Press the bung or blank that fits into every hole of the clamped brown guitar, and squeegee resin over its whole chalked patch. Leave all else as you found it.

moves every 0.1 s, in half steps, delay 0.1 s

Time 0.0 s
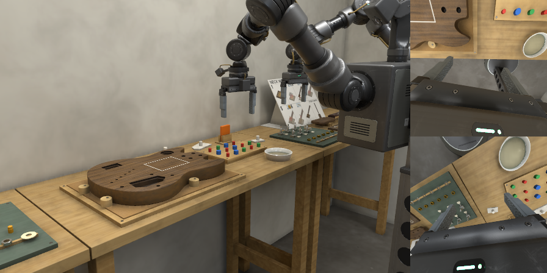C513 R596555637500600500416500446110e660460632 L529553555500600500584500554110e544467495

hold
R500496500 L500496500
R500488500e500488500 L500488500e500488500
R500474500e500474500 L500474500e500474500
R502462500e500460502 L502462500e498460500
R502452500e500454500 L502452500e500454500
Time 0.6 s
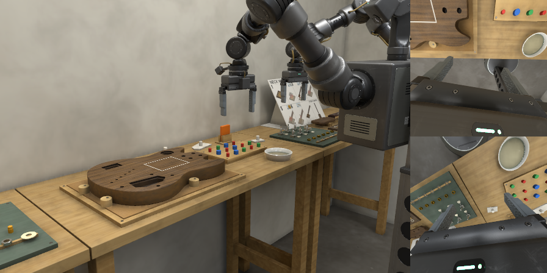C513 R596553637500600500416500446110e661458632 L528551555500600500584500554110e544465495

R502442500e504448498 L502440500e506448500
R500446500e502452498 L500444500e506450500
R500452500e500454498 L500452500e502454500
R500456500e500454500 L500456500e500456500
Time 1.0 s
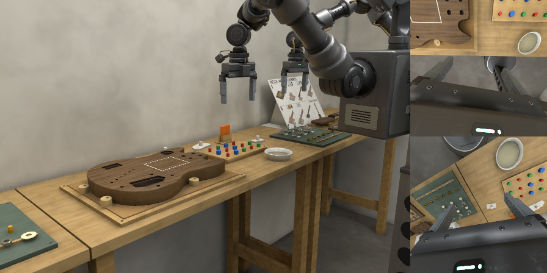C513 R596543637500600500416500446110e661449631 L529540555500600500584500554110e545455495

R500454500e500454500 L500456500e500454500
R500452500e500454500 L500452500e500452500
R502452500e500452500 L502452500e500454500
R502454500e500454500 L502452500e500454500
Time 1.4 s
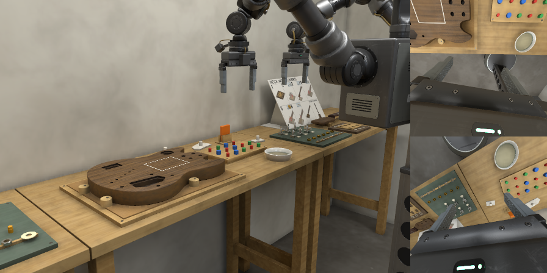C513 R596533637500600500416500446110e661439631 L529531555500600500584500554110e545446495

R500454500e500454500 L500454500e500454500
R500456500e500454500 L500456500e500454500
R500454500e500454500 L500456500e500454500
R500456500e500454500 L500456500e498456500
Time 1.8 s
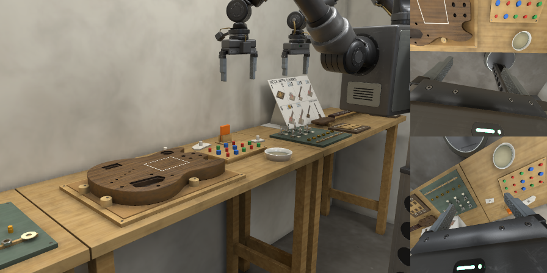C513 R596524637500600500416500446110e661430631 L529522555500600500584500554110e545437495

R500454500e500454500 L500454500e498454500
R502454500e500454500 L502454500e498454500
R502458500e498456502 L502458500e498456500
R500468500e496460504 L500468500e494462502
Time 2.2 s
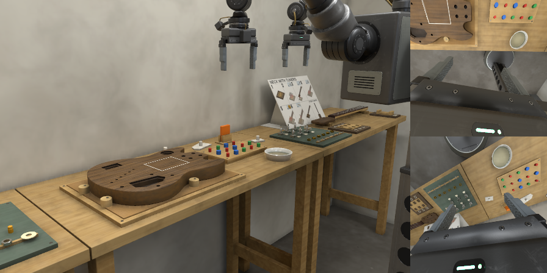C513 R596515637500600500416500446110e661421631 L529513555500600500584500554110e545428495

R500482500e496476504 L500482500e494476502
hold
R500500500
hold
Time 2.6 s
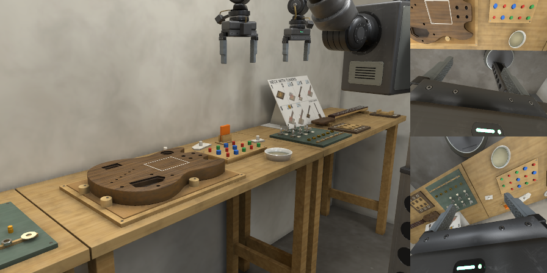C513 R596511637500600500416500446110e660416632 L529509555500600500584500554110e543422495

hold
hold
B500500501
B500500506
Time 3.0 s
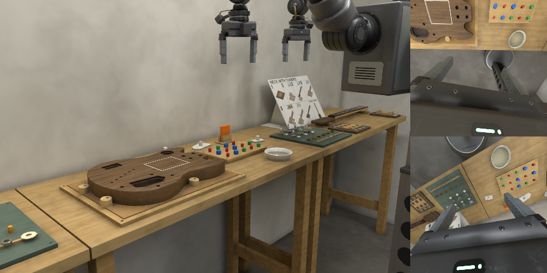C513 R596511637500600500416500446110e660416632 L529509555500600500584500554110e544423495

B500500513
B500500520
B500500526
B500500533
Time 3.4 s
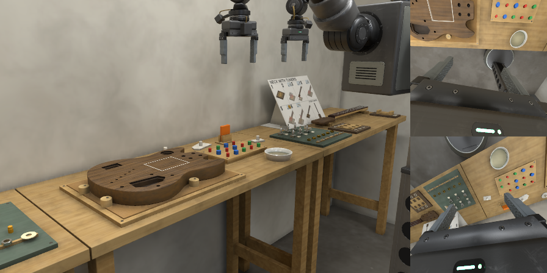C513 R594511635500600500417500444110e658416632 L529509551500600500582500557110e545423492

B500500539
L500500498 B500500546
R500500498 B500500551
B500500556
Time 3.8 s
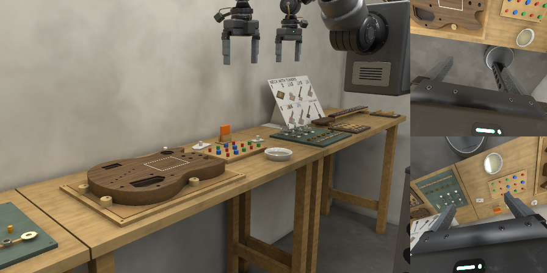C513 R585511626500600500424500435110e649416630 L529509535500600500576500565110e552423478

B500500561
R500498498 L502498499 B500500566
L502498499 B500500571
B500500575
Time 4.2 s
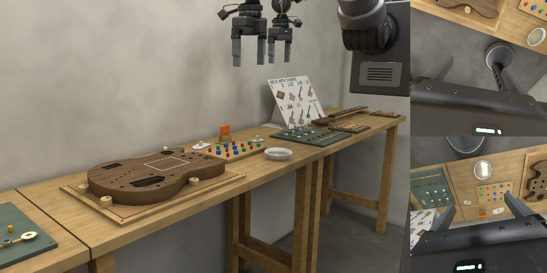C513 R574511613500600500434500424110e635416625 L533509515500600500565500576110e566423459

B500500579
R500500500 B500500582
L501500498 B500500584
R500500500 B500500586
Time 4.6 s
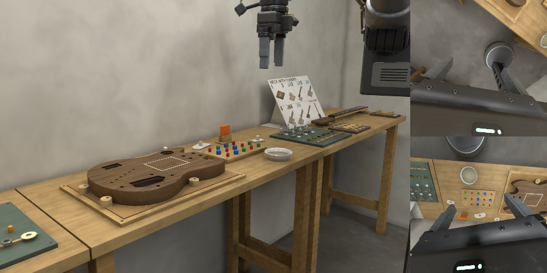C513 R561511587500600500455500411110e619416616 L546509482500600500545500590110e589423438

B500500588
B500500589
B500500589
B500500590
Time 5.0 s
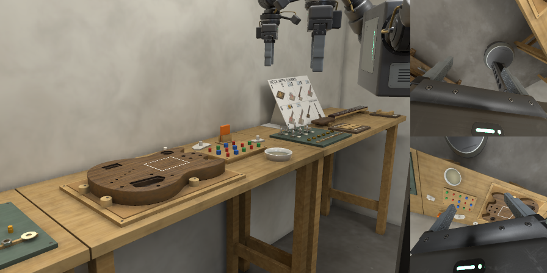C513 R555511559500600500479500402110e604416601 L566509453500600500521500598110e620423422

L501498502 B500500590
B500500589
B500500587
B500500584
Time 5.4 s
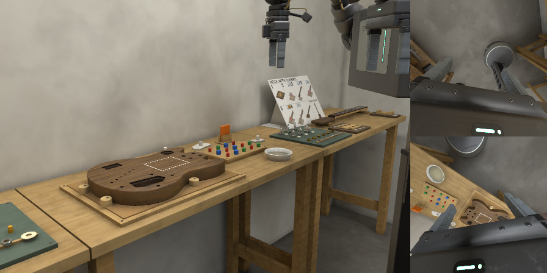C513 R556511530500600500505500400110e593416583 L594509430500600500495500600110e654423413

B500500581
B500500579
B500500575
B500500572
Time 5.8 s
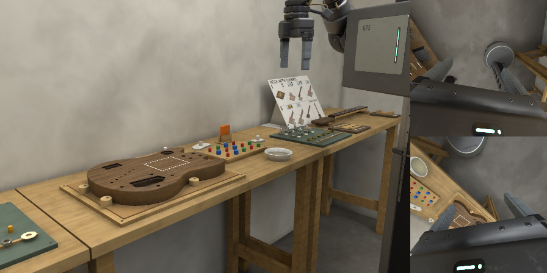C513 R564511504500600500528500404110e587416564 L625509416500600500472500596110e686423414

B500500567
B500500563
B500500557
L498500502 B500500551
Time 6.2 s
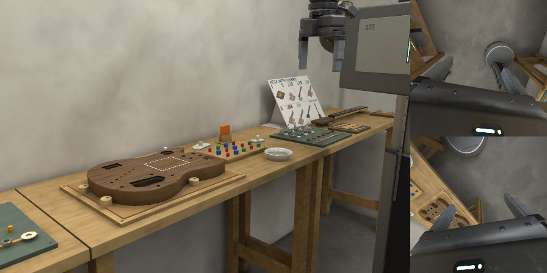C513 R574511486500600500544500410110e586416547 L649509410500600500455500589110e713423420

B500500545
R498500504 L496498502 B500500540
B500500533
B500500527
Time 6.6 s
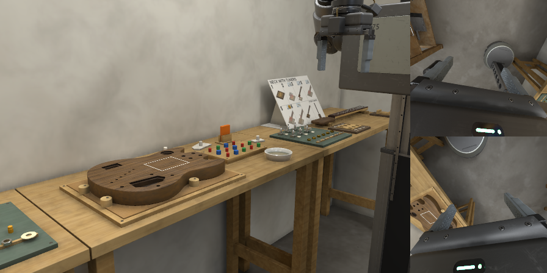C513 R585511472500600500558500419110e587416536 L671509409500600500442500581110e730423427

B500500520
L498500502 B500500513
R498500502 B500500506
B502500502
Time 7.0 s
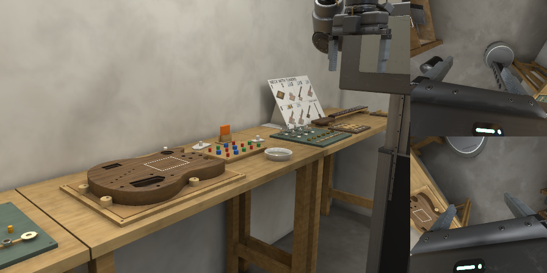C513 R590511467500600500563500422110e588416531 L680509409500600500437500578110e737423431

B508500500
B517500500
B525500499
B533500500
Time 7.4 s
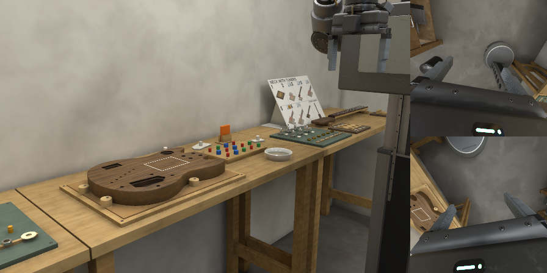C513 R589511465500600500563500423110e585416529 L678508408500600500437500577110e735423429

L493502495 B540500500
B546500500
B552500500
R498500500 B558500500
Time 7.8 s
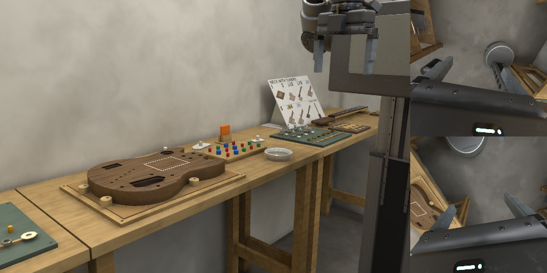C513 R576511455500600500563500423110e573416519 L665509397500600500437500577110e722423419

B563500500
B567500500
B571500501
B573500501
